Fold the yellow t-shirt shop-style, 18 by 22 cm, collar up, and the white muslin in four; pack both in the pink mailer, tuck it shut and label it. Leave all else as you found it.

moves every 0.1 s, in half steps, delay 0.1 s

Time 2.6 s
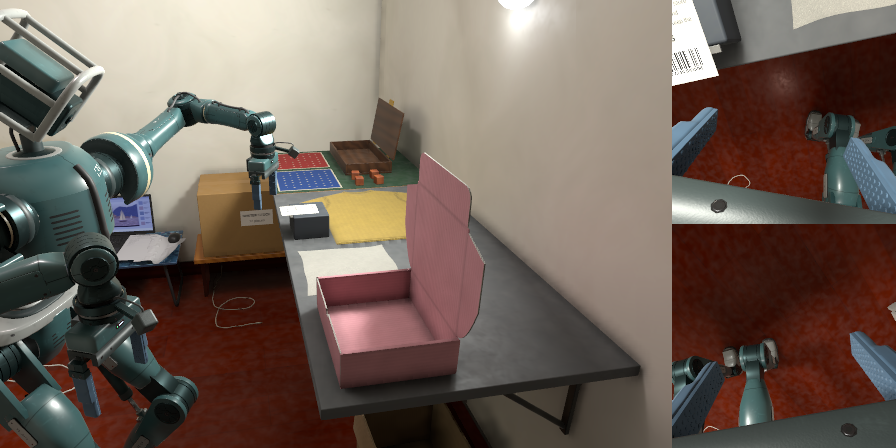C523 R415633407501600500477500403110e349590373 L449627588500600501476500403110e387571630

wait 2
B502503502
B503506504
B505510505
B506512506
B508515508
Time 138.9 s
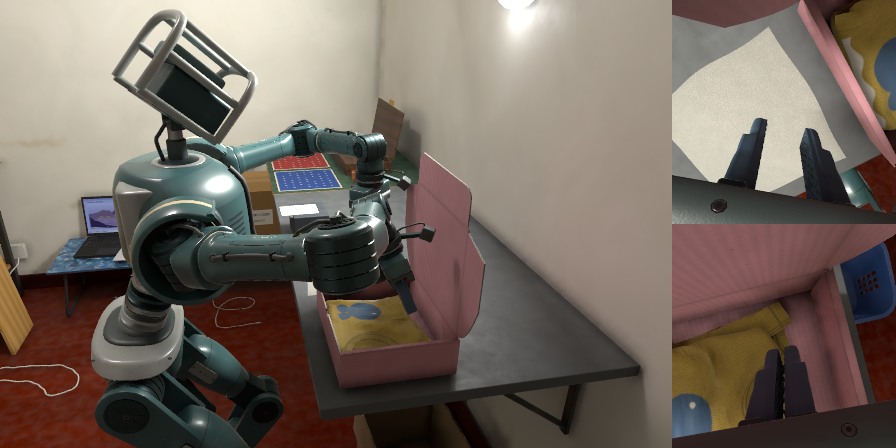C523 R537638465539592493515487402004e501572397 L519629538503600500439502421030e476586598

R535528503499500497500e511506516 L497504520502534501500
R527532501498500499500 L499506521502534501500
R525534502498502499500 L499506521499536502500
R522538503 L500506519499536502500
R518538502 L498506518502532501500
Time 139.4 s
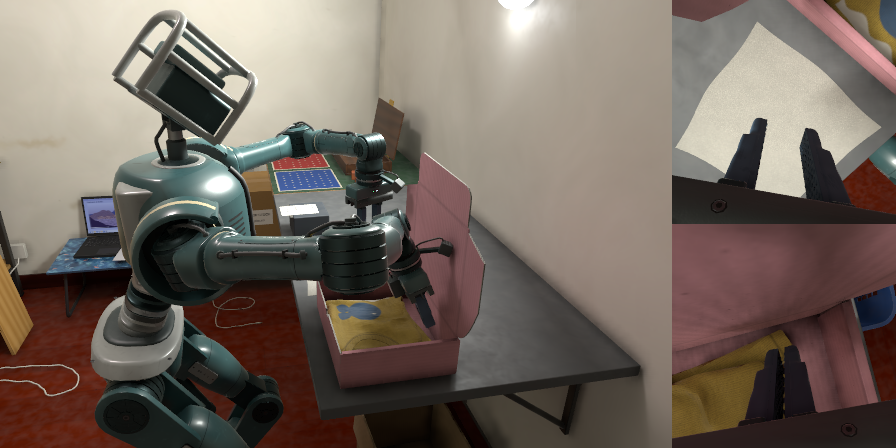C523 R546646466539592491514484402004e505575402 L519631544501600500416501446030e473588601

R515538501 L499506516502532501500
R510536501 L499504515499530502500
R508532503498500499500 L499504515499526502500
R506524502 L499504510500522500500
R502522501 L499504508500518500500
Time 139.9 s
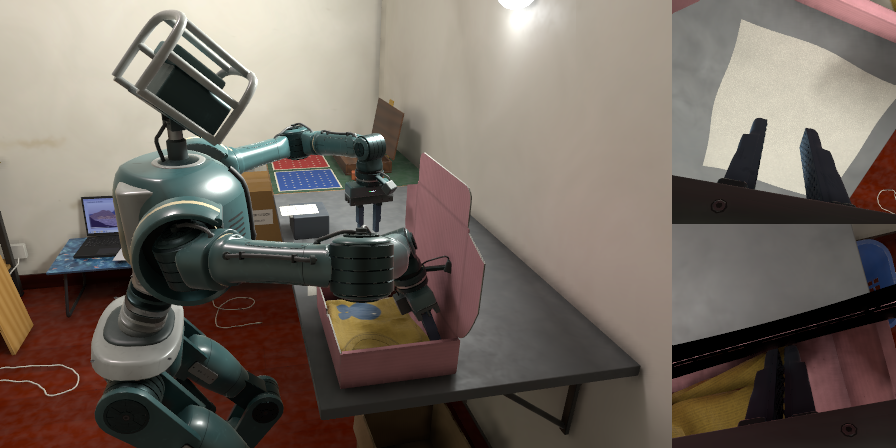C523 R550656467539591490513484402004e507580405 L518632548500600500404500472030e471589604

R500518500 L500502506500512500500
R500514500 L501500504500506500500e497490501
R500512500 Le500494500
R500510500 L500500500
R500506500
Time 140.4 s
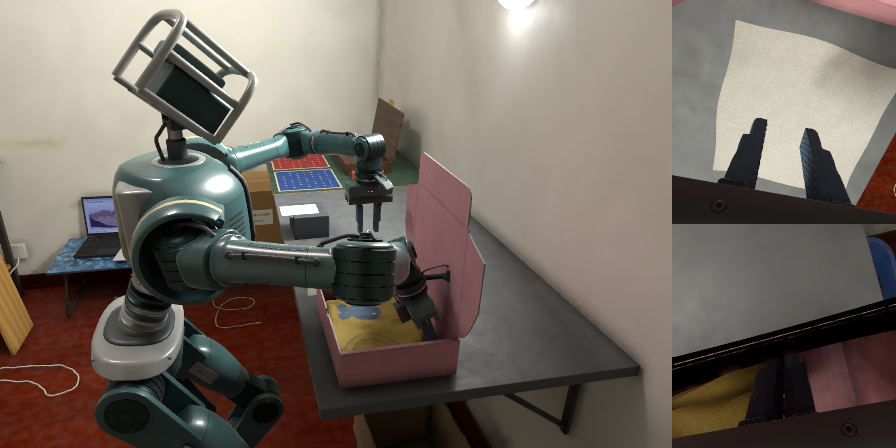C523 R550660467539591490513483402004e508583406 L518632549500600500402500479030e470589605

hold
hold
R500502500
R498504499
hold
R496504499
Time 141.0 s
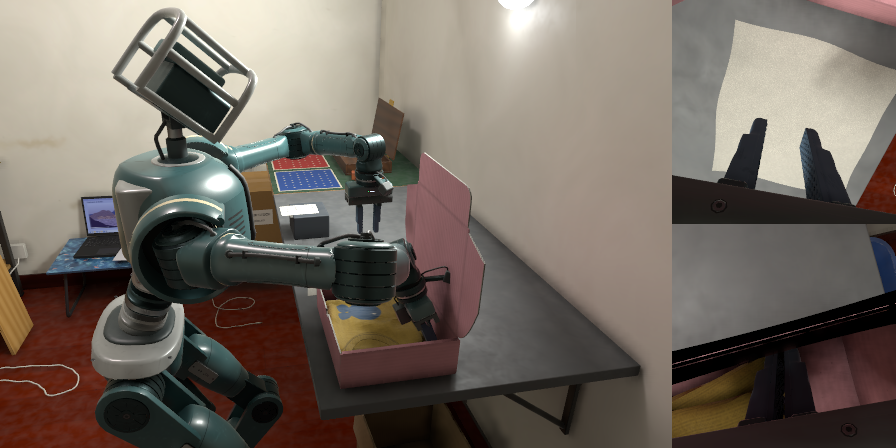C523 R550661467540591490513484402004e508583406 L518633549500600500402500479030e470589605

R492504497
R488502498
R484502497
R484502497
R482502496
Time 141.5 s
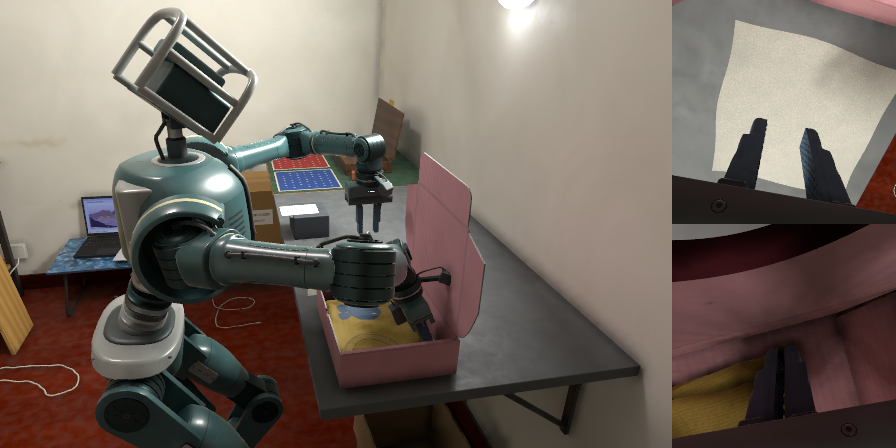C523 R547661466540591490513484402004e508583405 L518633549500600500402500479030e470589605

R482502496
R485502495500500500500
R485502495
R489502496
R490502499
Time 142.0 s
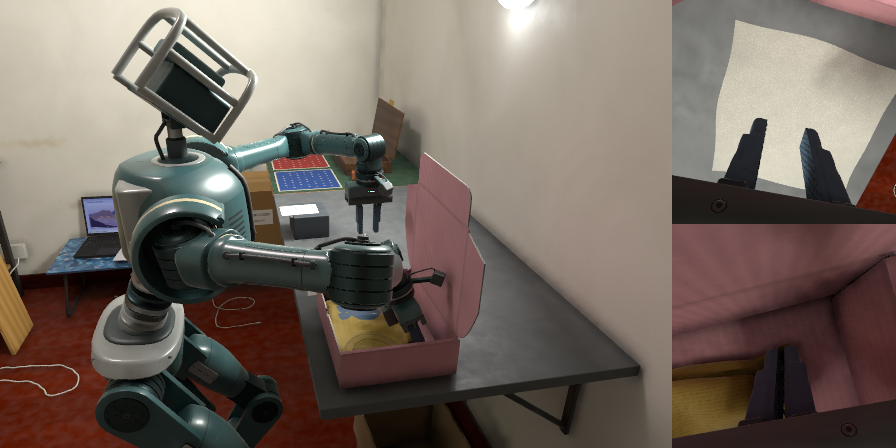C523 R543661465540591490513484402004e507583403 L518633549500600500402500479030e470589605

R494498498
R498492499
R500484500
R497478501 L500500500500502500500
R496474501
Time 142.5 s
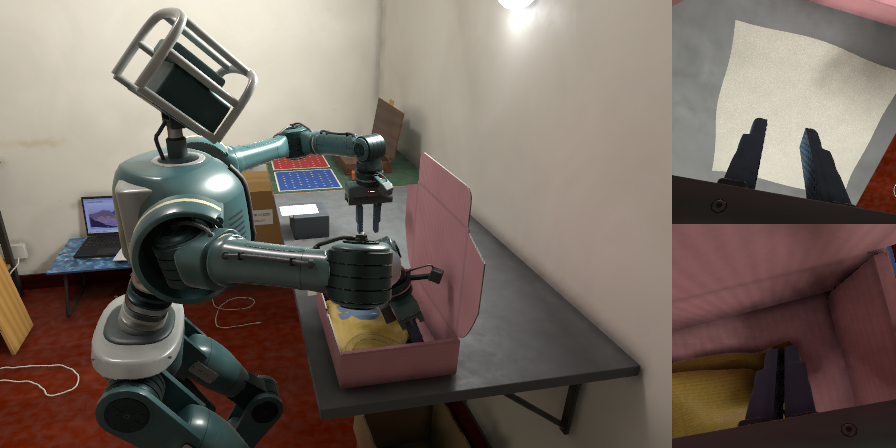C523 R542659465540591490513484402004e507582402 L518633549500600500402500479030e470589605

R495474503
R491472508499500502500
R488468511499500504500
R483464513499500504500
R477462518501500504500
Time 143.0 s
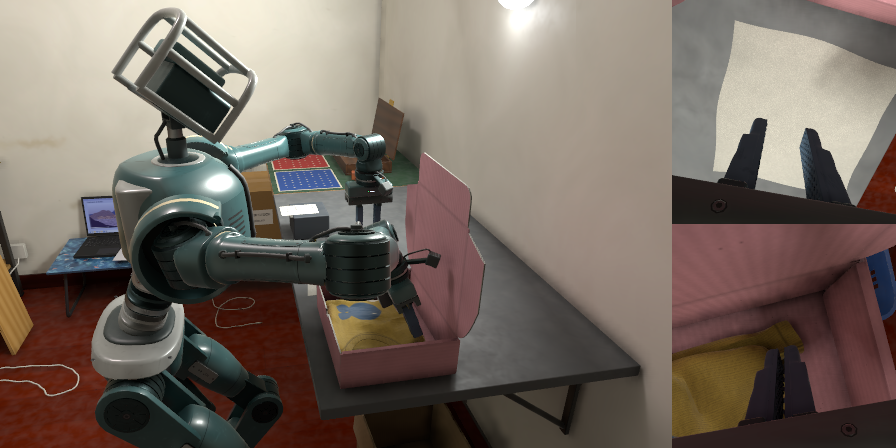C523 R540650467538592490514484402004e506578402 L518633549500600500402500480030e470589605

R474460521500500506500
R473456523498500506500e499470516
R468454525497500508500e499466523
R465450528497500508500
R463448530499500508500
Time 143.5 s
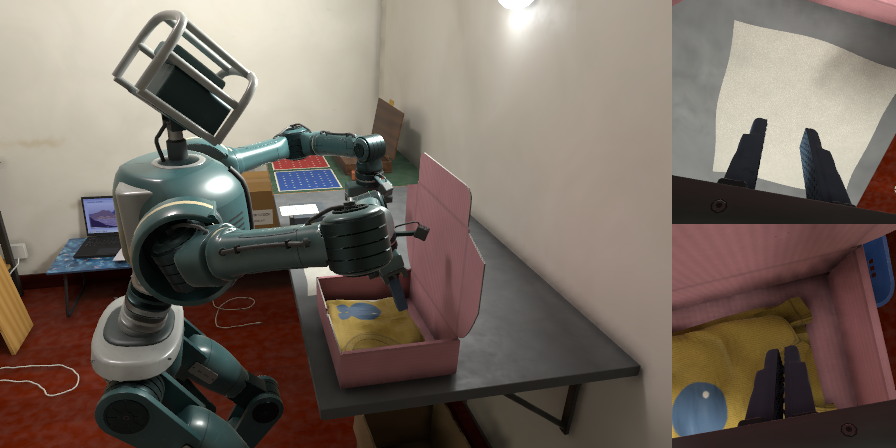C523 R532638473533594489515483403004e506571406 L518633549500600500402500480030e470590605

R465452528499500508500
R479470518498500506500
R492490506
hold
hold
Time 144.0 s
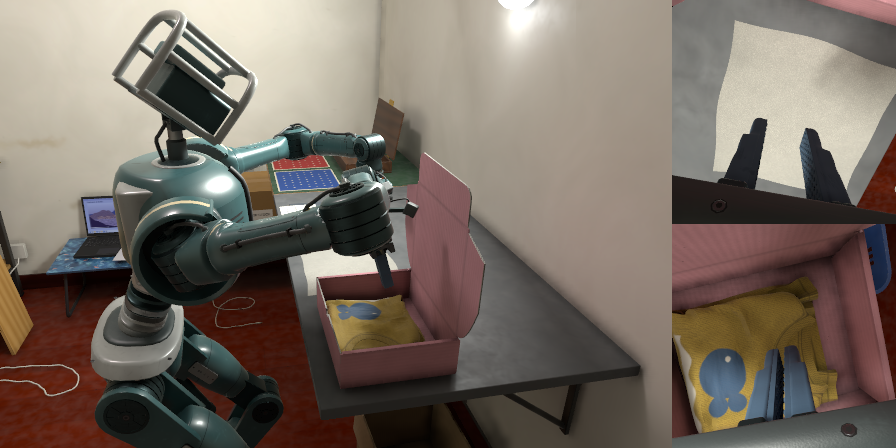C523 R525630478528595488516483403004e506566411 L518633549500600500402500480030e470590605

R480506489502500507500
R459512478501500515500
R454516474503500518500
R455518477503500516500
R458520480503498516500
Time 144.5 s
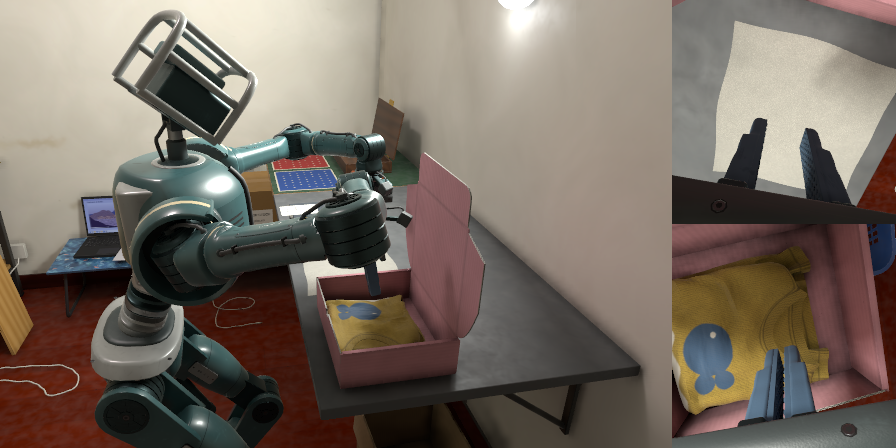C523 R517633473518598490518486403004e504568406 L518633549500600500402500480030e470590605

R462522481504498514500
R468524483503500511500
R473524485503500511500e493510483
R477528488504500512500
R478534491505500510500
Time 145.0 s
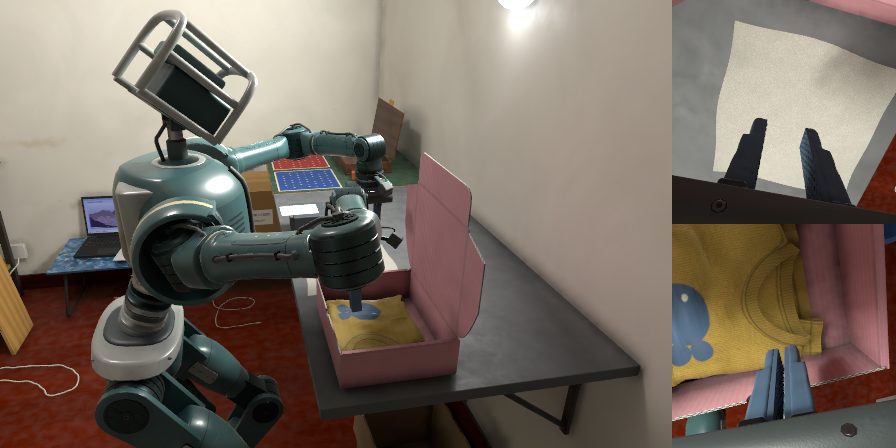C523 R508639468507600493520492402004e502572399 L518633549500600500402500480030e470590605

R480538491506500508500
R482542492506500508500
R484544492506500508500
R487544494504500506500
R491540497503500505500
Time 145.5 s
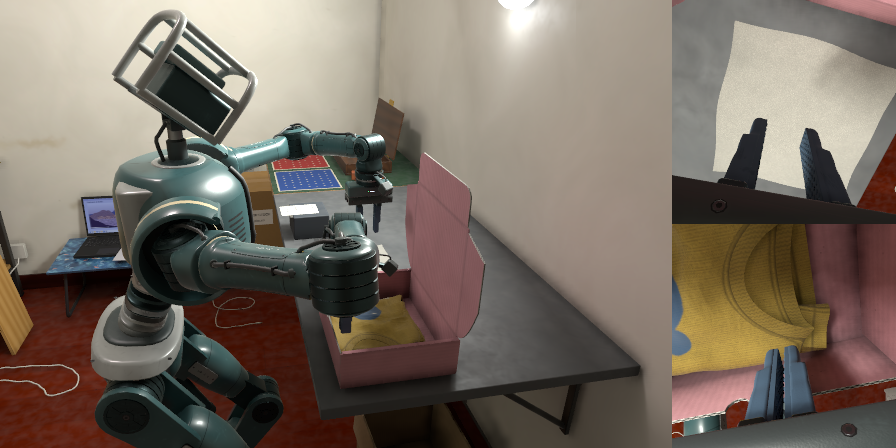C523 R503650466499600498520498402004e501579394 L518633549500600500402500480030e470590605

R492534497
R496528499502500501500
R498524499
R500522500
R502518501e503502503
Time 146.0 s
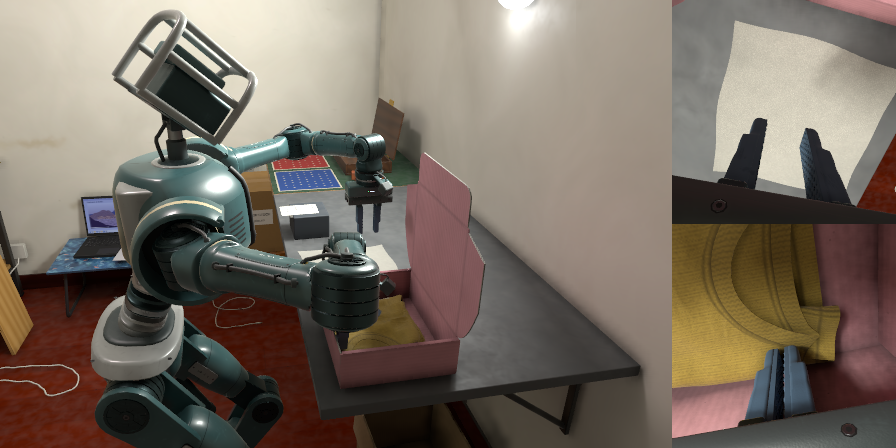C523 R502659466497600499520500402004e502584394 L518633549500600500402500480030e470590605

R500512500
R500508500
hold
R503504499
R505502497
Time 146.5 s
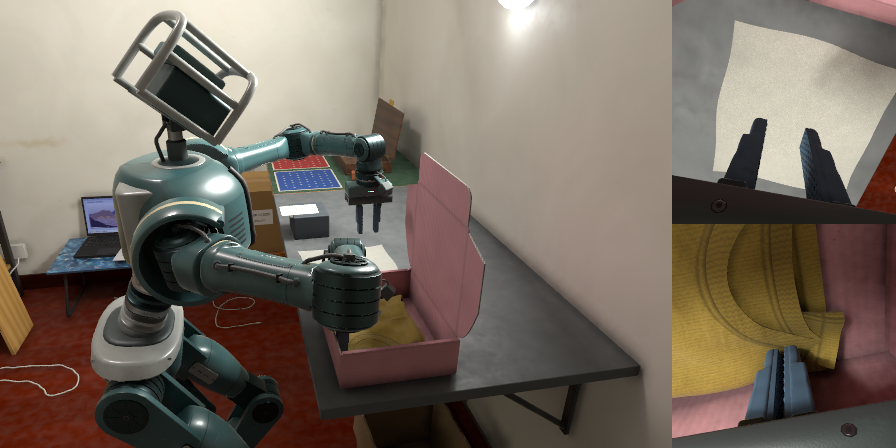C523 R502661466497600499520500402004e502585394 L518633549500600500402500480030e470590605

R508502494
R511502493
R513502494
R513502494
R513502492
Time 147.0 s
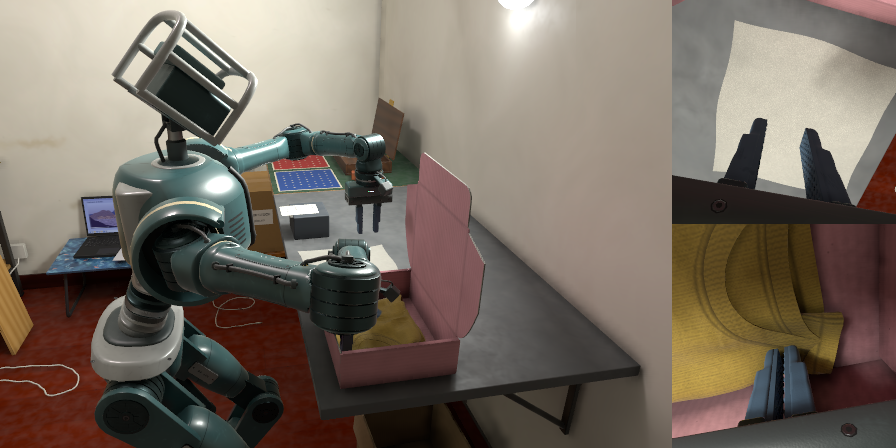C523 R504661464497600500520500402004e502585393 L518633549500600500402500480030e470590605

R513502492
R513502494
R510502495
R508502496
R505496497
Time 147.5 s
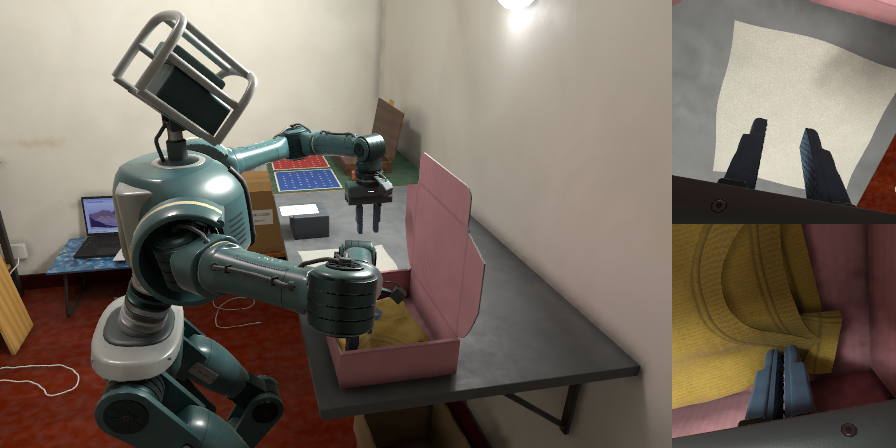C523 R507661463497600500520500402004e501585392 L518633549500600500402500480030e470590605

R504490499
R504480499
R502474501
R501472503
R503470505
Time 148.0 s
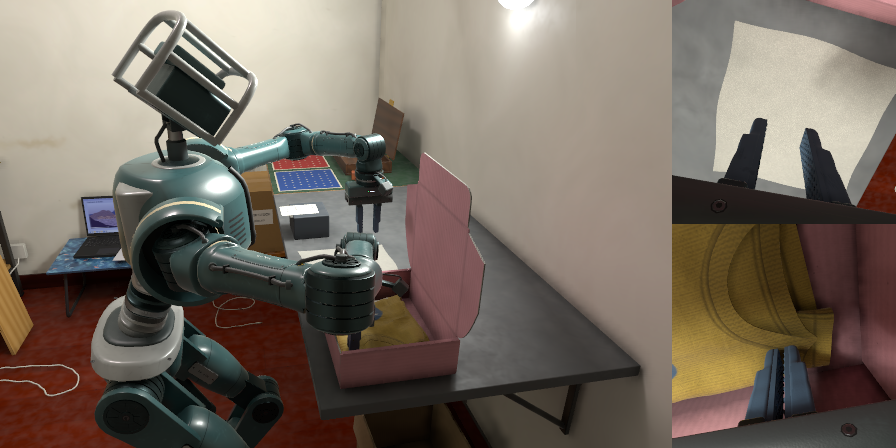C523 R508657463497600499520500402004e500584392 L518633549500600500402500480030e470590605

R505466510
R506464515
R508460520501500498500e506474515
R508456521
R509454524501500498500
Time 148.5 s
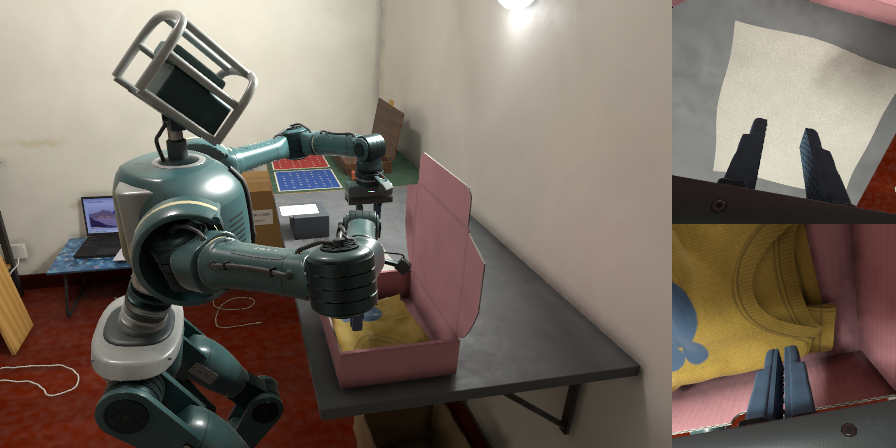C523 R509646467498600500520500402004e501579394 L518632549500600500402500480030e470590605

R511452529501500498500
R513448532499500497500
R513448532499500497500
R508468520501500498500
R502490507
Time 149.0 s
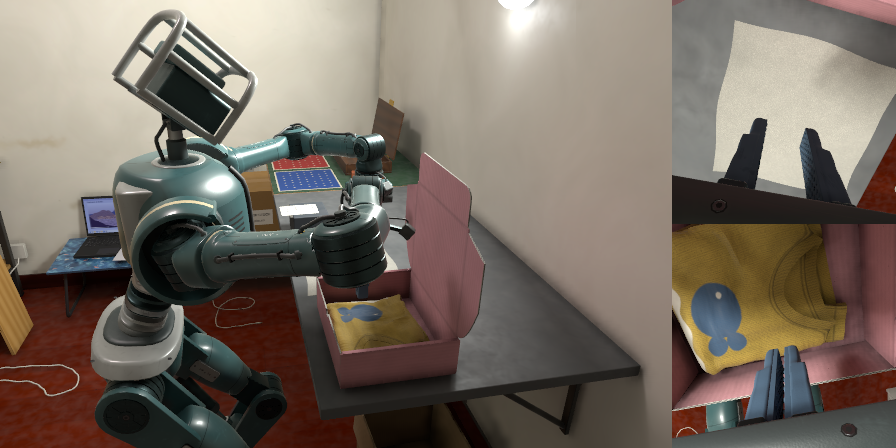C523 R512633475500600499520500402004e503572401 L518633549500600500402500480030e470590605

hold
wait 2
B499503500
B498509500
L499500502 B497516500
B497523501
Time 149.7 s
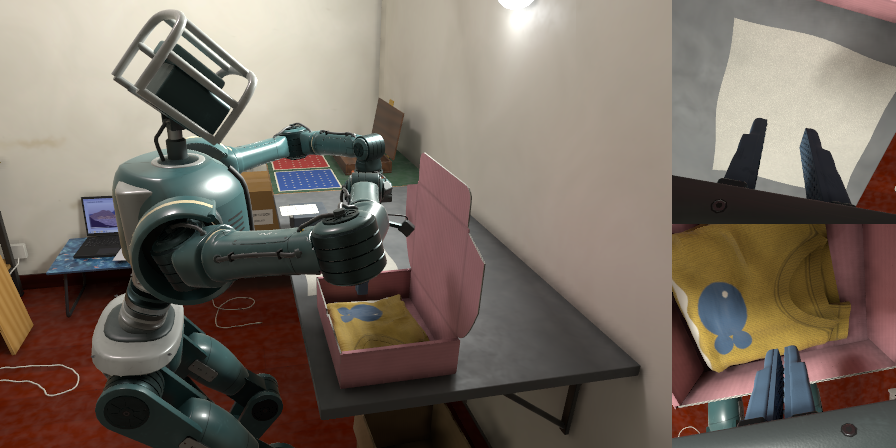C523 R511633476500600500520500402004e503571403 L518633550500600500402500480030e469590606

B496527501
B495530500
B494533500
B494534501
R500500500 B494533501
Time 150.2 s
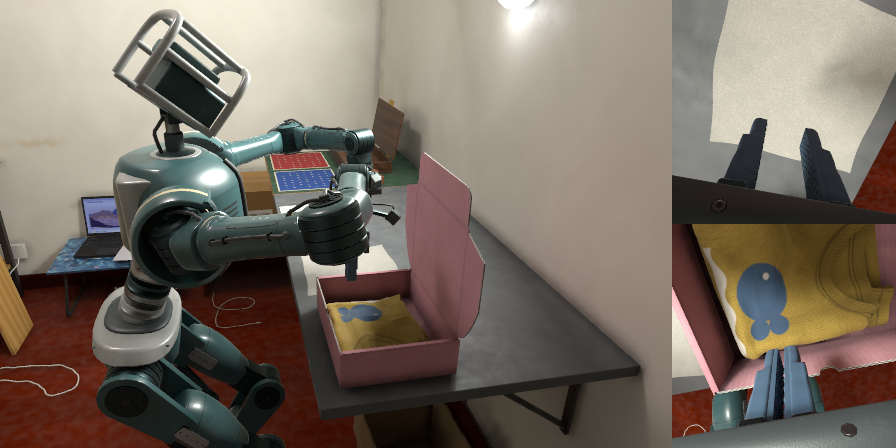C523 R506632491500600500521500402004e497572417 L512633565500600500402500480030e463590621

B495531500
B495528500
B496524500
B497519501
B498512501
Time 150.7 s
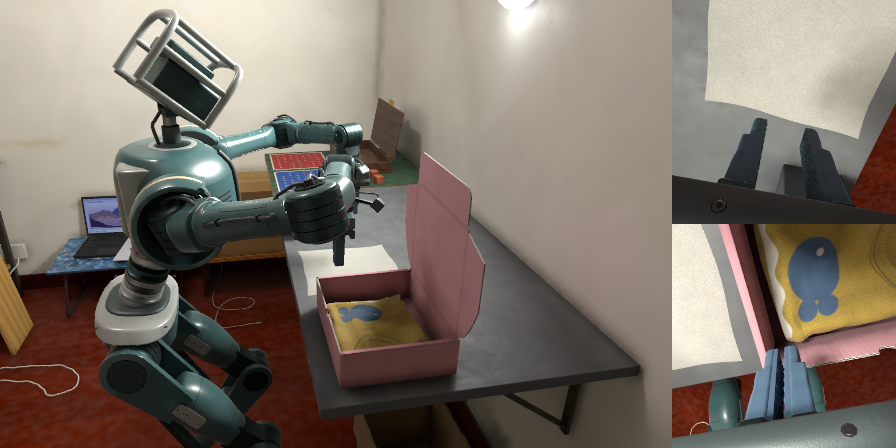C523 R500632507500600500521500402004e491572433 L506633581500600499402500480030e457590637

B499505500
hold
hold
hold
hold
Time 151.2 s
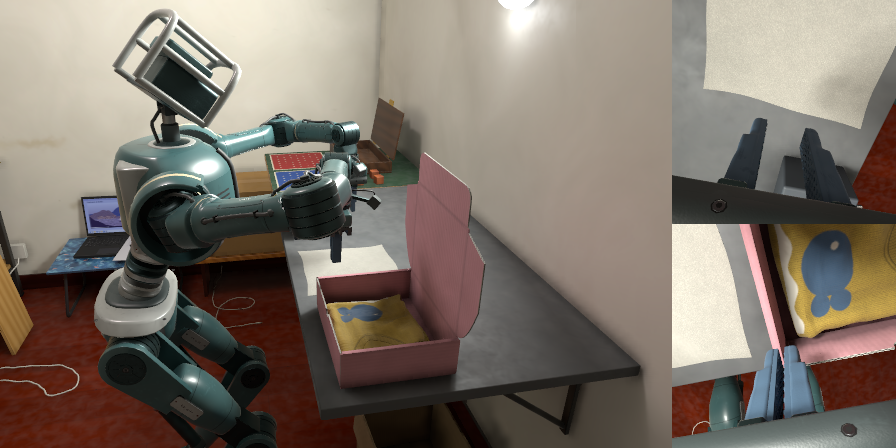C523 R499633510500600500521500402004e490572436 L505633584500600500402500480030e456590640

R504500512498512499505 L514506503500500500497
R509500524496524499508 L527514507
R511502529494526498500 L533518509
R512502527495526496504 L531516508
R515502526495528496500 L530514506
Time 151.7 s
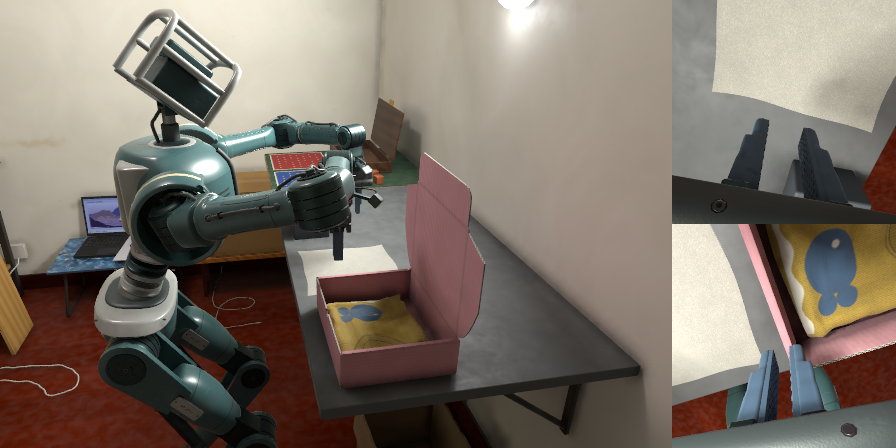C523 R500633514500600497507497400012e492570442 L509635585500600499402500480027e457591638

R517500525495528496504 L530514506
R517502525494526498500 L529516508
R518502523495526496503 L527514507
R518502521495526496500 L525514506
R519502519495528496504e505488535 L524514504
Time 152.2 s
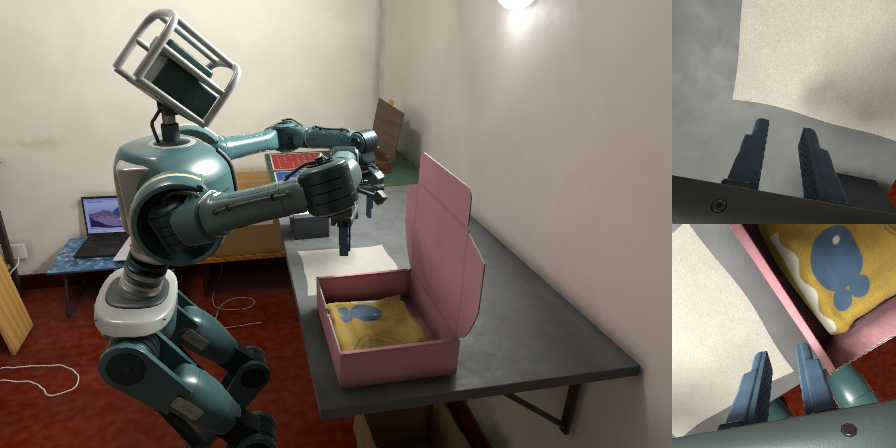C523 R505633521502600492481492402023e496568452 L517639587500600499402500480027e460593635

R519504519493528496500 L522514505
R522504518494528494500 L520512504
R524504516494528494500 L520512504
R525506515494530494500 L518512504
R527510515494530492500 L513514504
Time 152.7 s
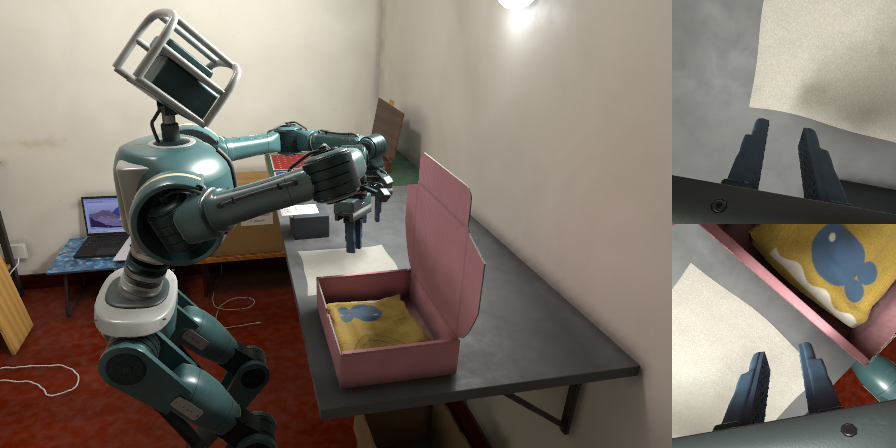C523 R510634526503599485455488412027e497567462 L523643588500600499402500480027e463594632

R531512515492532491500 L511512504
R533514515492532491500 L510512501
R533516515493532489500 L510512501
R534516513491532489500 L508512503
R534516513493532489500 L505510504
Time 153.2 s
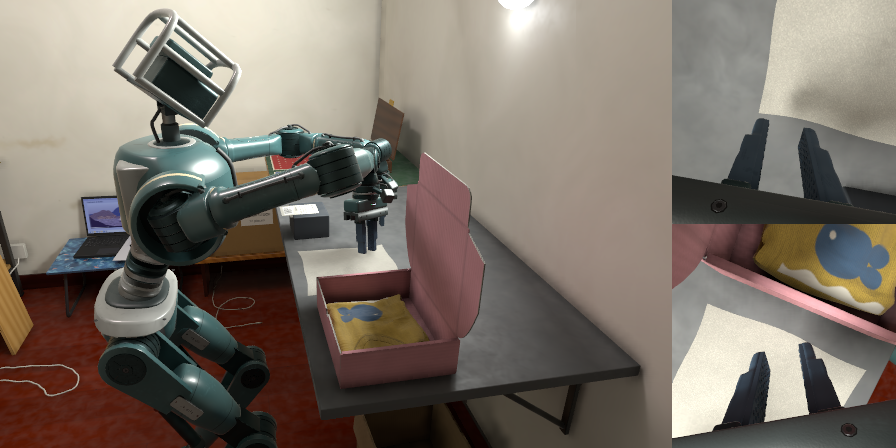C523 R519637530505597477429487431027e498568472 L527646589500600499402500480027e464596630

R532518513493528489500 L504510501
R530520510493526489500 L504510499
R528518509495524490500 L504510501
R525518506496520492500 L502510501
R522518505498518493500 L502510501
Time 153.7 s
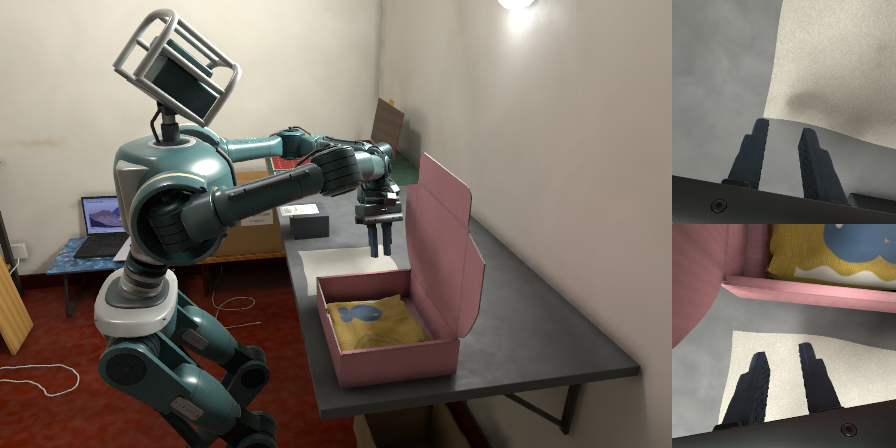C523 R527642534506595469412491454027e499572483 L528649590500600499402500480027e464597630

R522516505498516493500 L504510501
R520516504498514493500 L504508501
R518518504498514493500 L502508501
R518518502498514493500 L502508501
R516518501497512495500 L502508501
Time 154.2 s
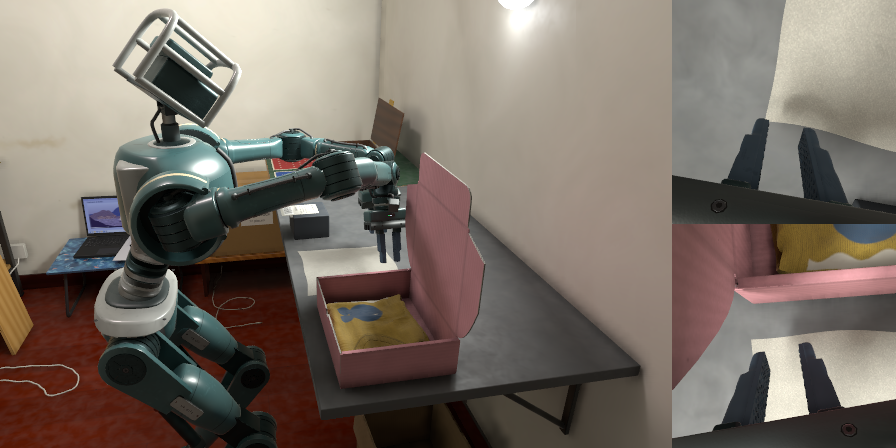C523 R533647535507594466405496468027e499576488 L529652590500600499402500480027e465598629

R515518501497510495500 L502508501
R515518501497510495500 L502508501
R513518498499508496500 L500508500
R511516497501506498500 L500508500
R507510498501504498500
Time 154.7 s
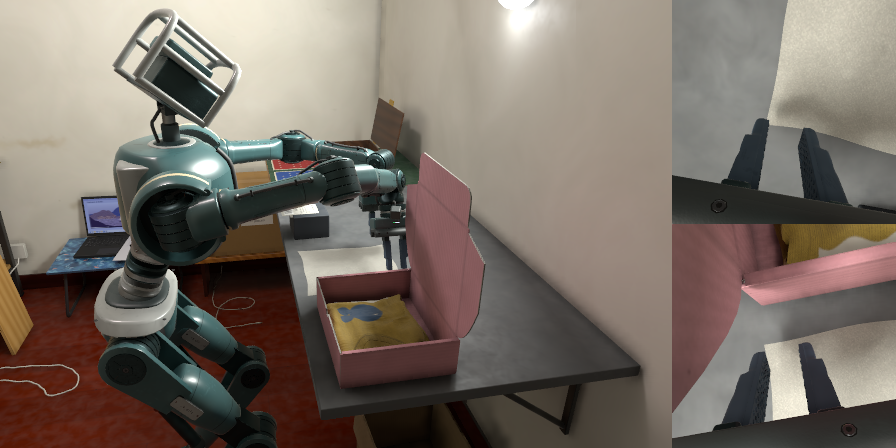C523 R537652535508593463402499478027e499580492 L529654590500600499402500480027e465599629

hold
hold
hold
R499508502 L497510501e499498502
R500516506 L493518502
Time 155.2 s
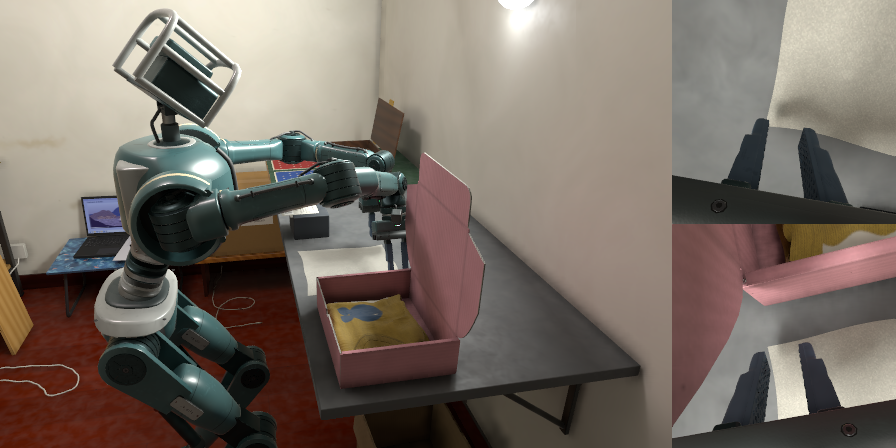C523 R538654535508593463402500480027e499581492 L529654590500600499402500480027e465600629

R501524504 L495524503
R499526502 L498528499
R500524500 L500526500
R500520500 L500524500
R500516500 L500520500
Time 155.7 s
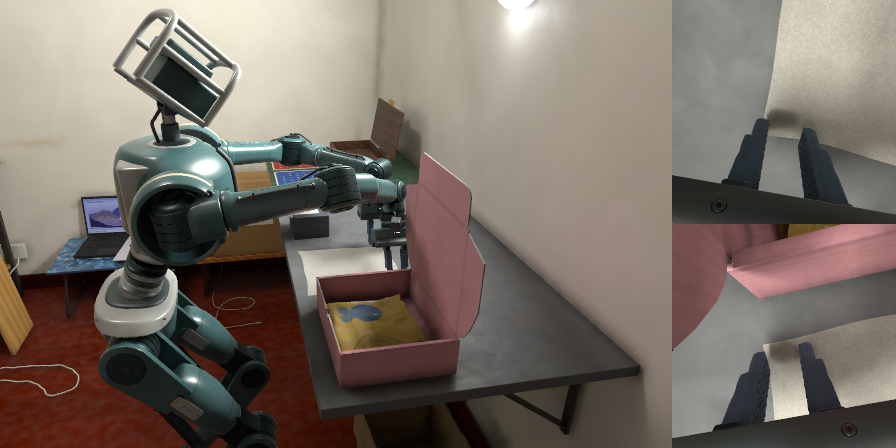C523 R538660535508593463402500480027e499585494 L528661590500600499402500480027e464602629

R500514500 L500514500
R500512500 L500510500
R500508500 L500508500
hold
hold
